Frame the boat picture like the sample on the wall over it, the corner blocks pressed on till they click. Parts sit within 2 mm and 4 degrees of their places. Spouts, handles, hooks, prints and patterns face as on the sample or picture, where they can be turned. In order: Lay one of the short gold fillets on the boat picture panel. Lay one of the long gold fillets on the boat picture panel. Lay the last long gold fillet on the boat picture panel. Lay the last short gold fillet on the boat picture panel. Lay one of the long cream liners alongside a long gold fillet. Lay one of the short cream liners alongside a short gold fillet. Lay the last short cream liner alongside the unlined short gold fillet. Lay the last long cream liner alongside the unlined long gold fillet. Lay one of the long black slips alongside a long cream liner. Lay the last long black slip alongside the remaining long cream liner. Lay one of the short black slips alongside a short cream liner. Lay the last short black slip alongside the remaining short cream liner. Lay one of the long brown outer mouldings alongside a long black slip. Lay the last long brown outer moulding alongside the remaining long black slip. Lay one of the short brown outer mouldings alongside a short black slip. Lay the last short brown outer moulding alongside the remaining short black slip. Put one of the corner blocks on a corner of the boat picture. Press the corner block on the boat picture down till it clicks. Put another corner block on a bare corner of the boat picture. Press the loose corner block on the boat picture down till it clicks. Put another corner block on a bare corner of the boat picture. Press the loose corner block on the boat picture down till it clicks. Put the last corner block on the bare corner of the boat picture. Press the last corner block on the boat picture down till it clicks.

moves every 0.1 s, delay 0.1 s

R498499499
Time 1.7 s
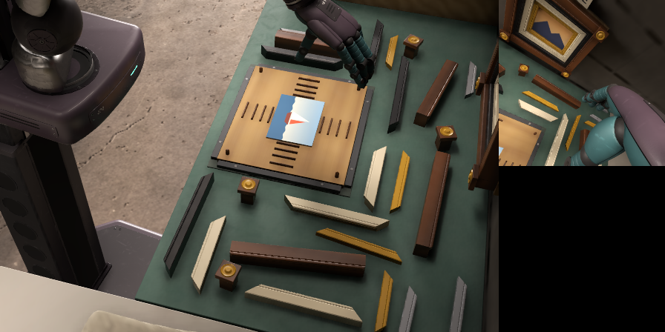C549 R535686472500600500593500463096t515488623i521606624m504606625r487607622l472604602e433587483

hold
Ri501500500r500489501l500498501
Ri502500500m501500500r500458494l502476507
Rm502500500r502436467l506446496
Rm502500500r503448447l507438468
Ri501500500r502475456l504462454
Rl502488462
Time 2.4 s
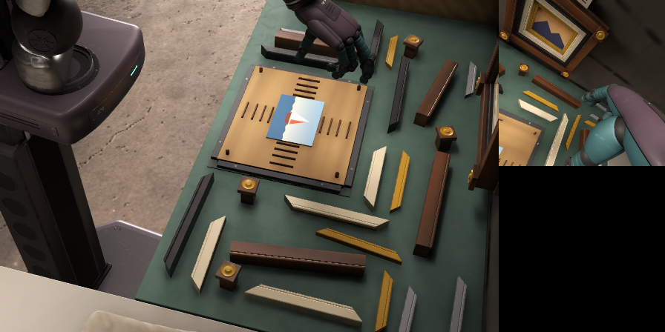C549 R535686472500600500593500463096t515488623i523606624m506606625r490540581l478542587e433587483

Rl500500484
Rr500501495l501500495
R499497500
R499490500e500491500
R499480500l500500499e499482500
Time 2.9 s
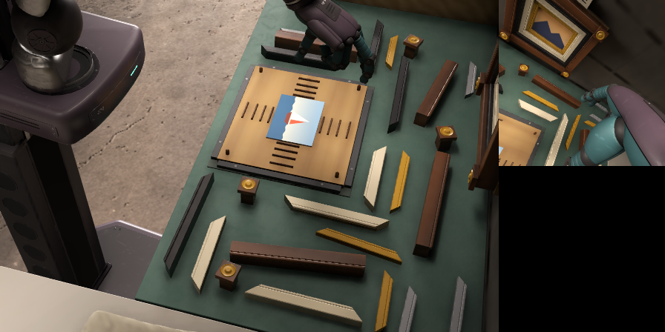C549 R535685472500600500593500463096t515488623i524605624m506606625r490540567l479539561e433587483

R498471499e498474500
R498467499e498472500
R498468499e498472500
R499471499e500472500
R499477499e503473500
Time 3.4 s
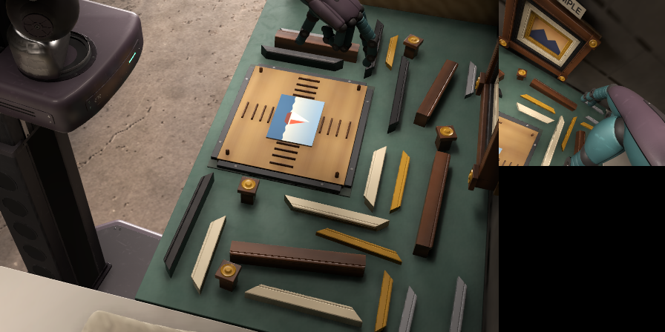C549 R535674472500600500593500463096t515488623i524605624m506606625r490540566l479539560e432576483

Re504480500
hold
R498498500
hold
hold
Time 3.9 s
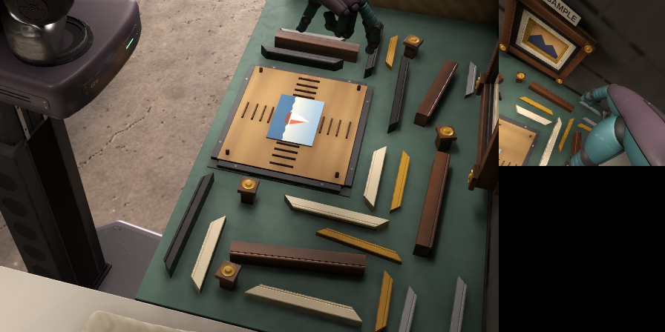C549 R535670472500600500593500463096t515488623i524605624m506606625r490540566l479539560e434571483

hold
R496498493500497499500t500505501i500493501m500494500
R492499487500494498500t500512501i500485501m500488500
R488499478500489497500t500512501i500486501m500488500
R484499472499486497500t500513500i500489500m500488500
R483499468499483496500t500512500i500489500m500488500
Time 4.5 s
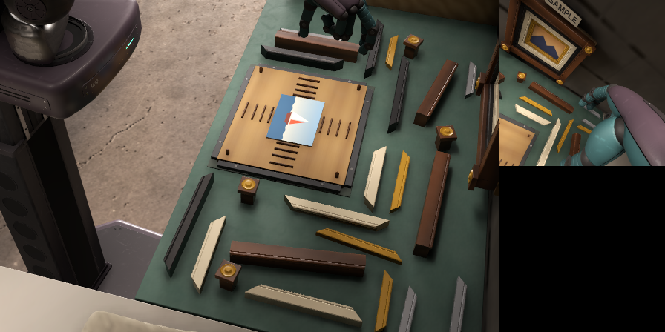C549 R534670469501600500595499468081t515498624i524592626m506596625r490540566l479539560e432570481

R483499467499483496500t500513500i500489500m500488500
R483499466499483496500t500513500i500489500m500488500
R483499467499484496500t500511500i500488500m500488500
R483499467500484496500t500510500i500489500m500488500
R483499467500483495500t500509500i500494500m500495500
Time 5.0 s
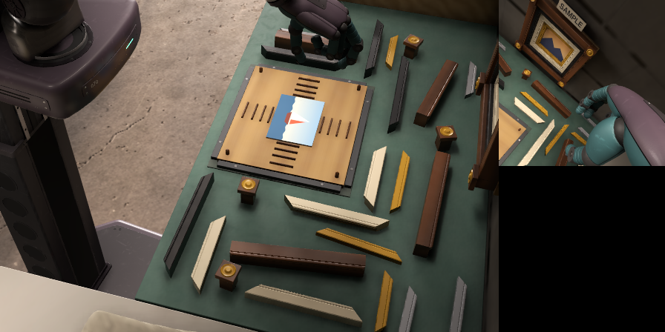C549 R527670455506600500599494492042t515518624i524573626m506576625r490540566l479539560e425570472

R482499462500481495500t500502500i500497500m500495500
R477500452500476493500t500503500m500497500
R472502442501471492500i500497499m500498499
R470511438502469491500t501509498i500495498m500496498r500501498l500501498
R471521440502470492500t500502500i500499500m500498500r500501500l501500500
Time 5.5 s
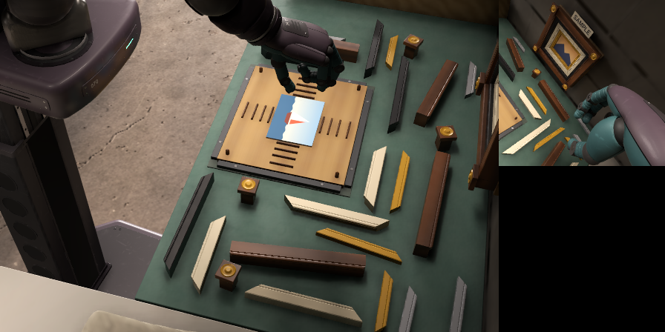C549 R519670438513599504596487523029t515524624i524567625m506569625r490540566l479539560e422573456

R476532452502475494500t500507498i500497499m500496499r500500498l500500499
R482538466501482496500t499497501i500503501m500501501r500500501l500500501
R489536482501490498500
R494529492
R498518499
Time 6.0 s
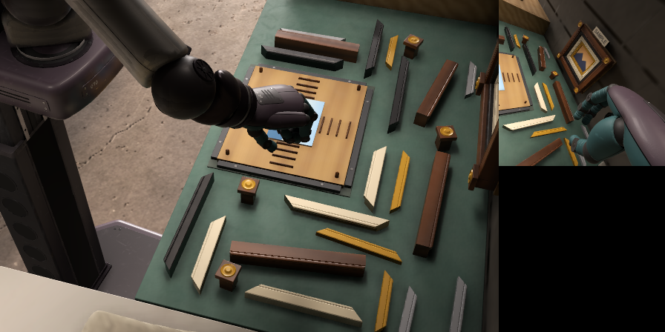C549 R512683422518598511585479548026t515526624i524568625m506568625r490540566l478539559e423583434

hold
R499503501
hold
hold
hold
hold
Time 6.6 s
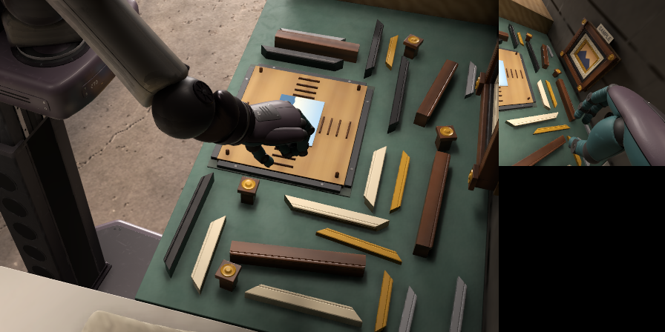C549 R512686422518598511585479548027t515526624i524568625m506568625r490540566l478539559e423584433

hold
R498499502
R498498502
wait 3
R504501499500502500500t500501500
R511503496499505501500t501506499i500497500m500498500r500500499
R523511492499511502500t500501500i500499500m501500500r500499500
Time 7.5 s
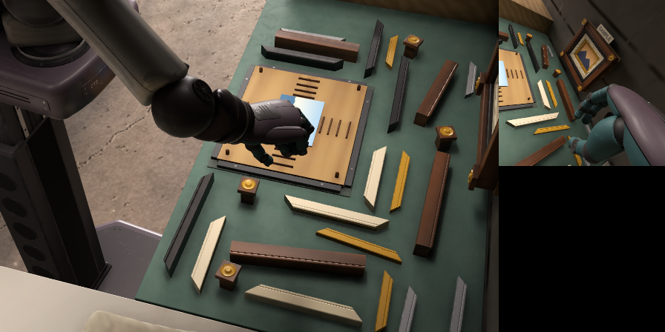C549 R512686422518598511585479548027t515526624i524568625m506568625r490540566l478539559e424584433

R535520488498517503500t501507498i500496499m500497499r500500499l501500499
R549532483498523504500t500498500i500499500m500499500r500500501l501500500
R560542479498528505500
R567553477498531506500i500501501m500501501
R570561476498533506500i500501500
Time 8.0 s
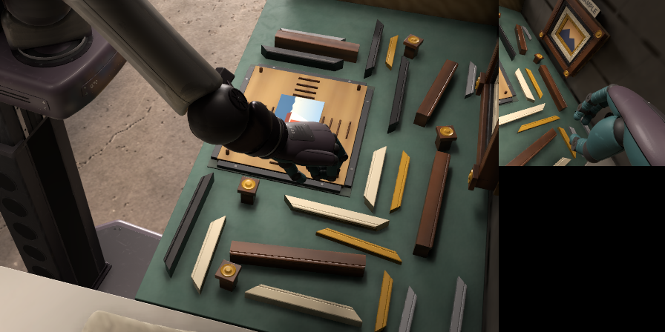C549 R527695416515599505595484528022t515529624i524565625m506566625r490540566l479539559e434590428

R568567477498532506500
R563570478499530506500
R553571482499526505500
R541571486499520504500
R526568491499513502500
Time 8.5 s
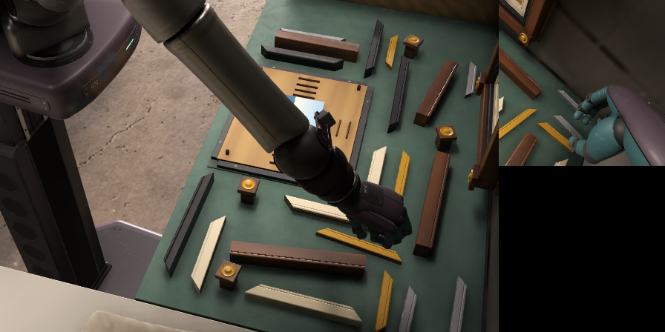C549 R553722407507600500599494486024t515527624i524566625m506567626r490540567l479539560e464608429

R514564494
R505557497499504500500
R501549498
R500537500
R499525500
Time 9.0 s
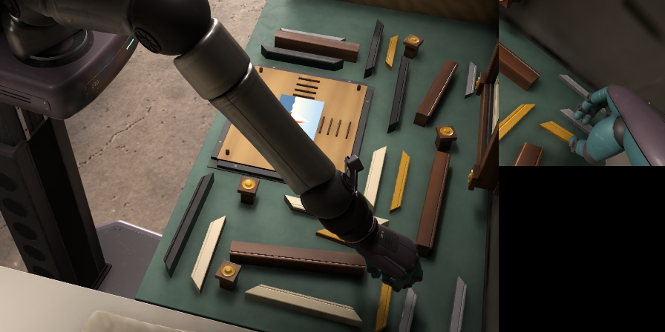C549 R560747405504600499597496475024t515527624i524566625m506567626r490540567l479539560e475629425

R499514500
hold
hold
hold
hold
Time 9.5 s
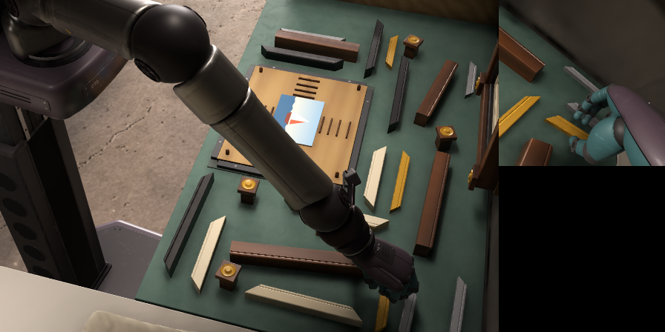C549 R560753404504600499597495474024t515527624i524566625m506567626r490540567l479539560e474635422

R500505502
R501511502
R501514502
R501513501500499499500
R500508501
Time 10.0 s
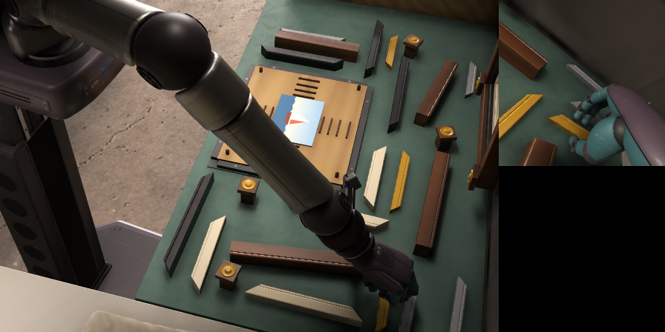C549 R560757405504600498597495475024t515527624i524566625m506567626r490540567l479539560e475639421

Rt500504500i500495500m500495500
hold
Ri500495500m500494499
Rt500503501i500495500m500494500
Rt500498500i500495500m500497500
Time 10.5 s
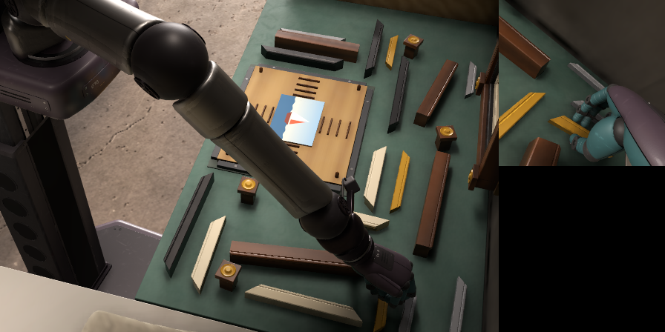C549 R560758405505600499597495475016t515530624i524562625m506562625r490540567l479539560e474641420

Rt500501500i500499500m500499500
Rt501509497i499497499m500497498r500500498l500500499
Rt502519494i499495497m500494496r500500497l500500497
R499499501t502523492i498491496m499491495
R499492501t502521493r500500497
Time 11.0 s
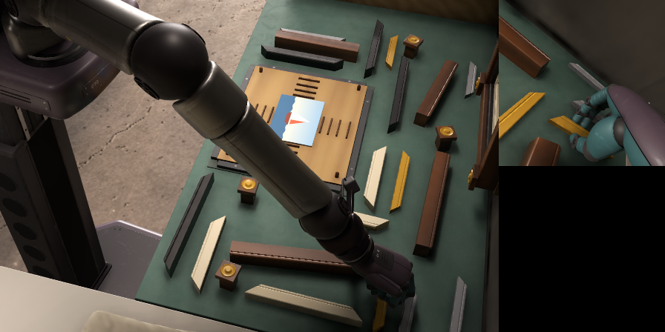C549 R560758405505600499597495475013t516532624i524560625m507560625r490540564l479539558e474641420

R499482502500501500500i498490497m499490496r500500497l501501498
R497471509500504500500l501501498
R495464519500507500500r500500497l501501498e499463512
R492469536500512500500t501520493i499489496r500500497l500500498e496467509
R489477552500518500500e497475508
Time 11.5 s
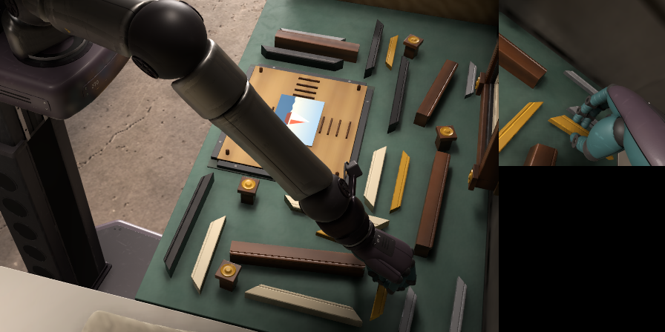C549 R560748410505600498595494469000t516544620i522554623m506553622r490540560l479541554e473631422

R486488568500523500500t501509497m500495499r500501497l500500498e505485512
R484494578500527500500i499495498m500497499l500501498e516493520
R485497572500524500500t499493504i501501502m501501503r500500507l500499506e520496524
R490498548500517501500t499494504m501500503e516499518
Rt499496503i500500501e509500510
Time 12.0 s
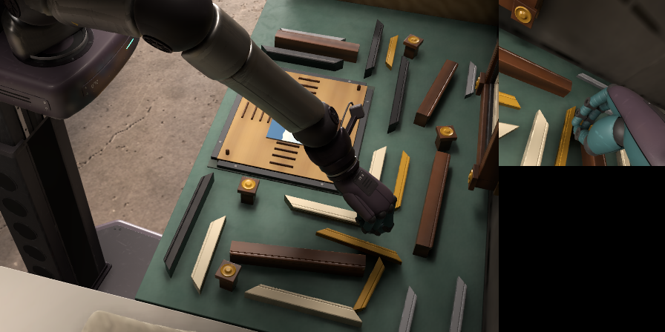C549 R554746436505600497581494441000t515541623i524554625m506552625r490540563l479539557e477627429

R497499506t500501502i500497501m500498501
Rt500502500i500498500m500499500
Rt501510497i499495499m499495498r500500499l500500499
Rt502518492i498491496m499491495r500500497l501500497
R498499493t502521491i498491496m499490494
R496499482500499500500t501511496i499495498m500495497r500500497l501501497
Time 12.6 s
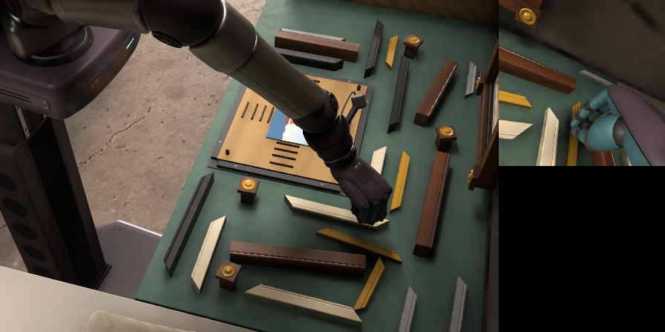C549 R554746438504600497579495439000t516544623i524551625m506550625r490540564l479539557e478627429

R494499462500497500500t500501500i499500500m500499500r500500497l501501498
R491499443501495501500i499500500l500500498
R491499430501494501500t500499499i500502500m499502500r500500499e477498478
R492499428502492502500t500491500i501509500m500510500r500500502l500500502e480499481
R497501441502491502500t500484500i501515501m500517500r500500504l500500502
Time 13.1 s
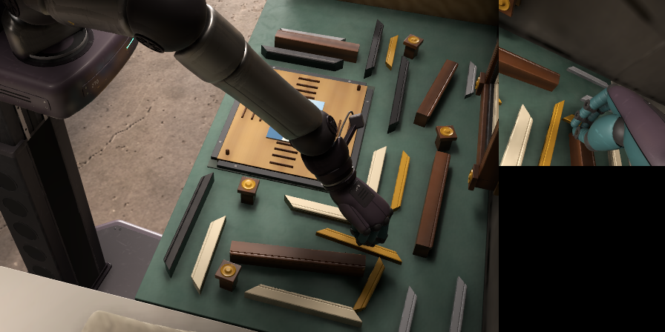C549 R552746420503600498582497443000t516542624i524553625m506551625r490540560l479540554e471626423

R502502460501491502500t499483501i500514501m500516501
R506508480501493501500t499490501i499509500m500510500r499501503l500500502
R507515494500495501500r500500502
R505520501500497501500t500499500m500501500r500500502l500500502
R503520502500498500500
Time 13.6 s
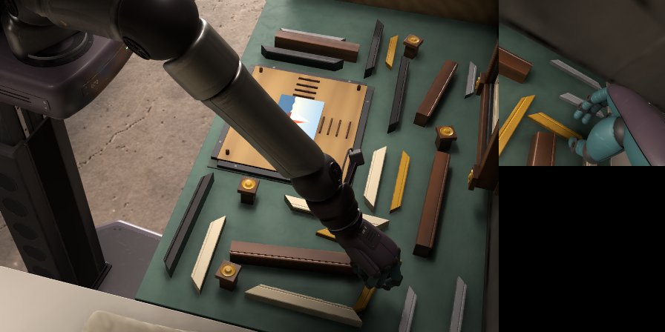C549 R553749407500600500587500451028t515526625i524568625m506569625r490540565l479540558e473629423

R501514502
R499508501l500499501
hold
hold
hold
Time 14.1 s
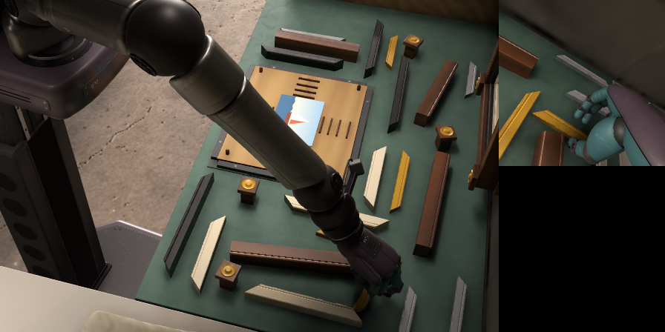C549 R554753407500600500588500452028t515526624i523569625m506569626r490540566l478539559e473632421

R499505500
R499511500
R499514500
R499513500t500505500i500495500m500494500
R499508500
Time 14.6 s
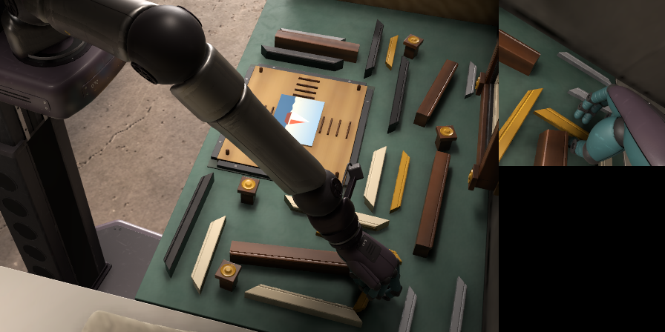C549 R554757407500600500588500452028t515526624i523568625m506569626r490540566l478539559e473635421

Ri500495500m500494500
Rt500504500i500495500m500494500
Rt500504500i500495500m500494500
Rt500499500i500495500m500497500
Rt500504499i500498499m500497498
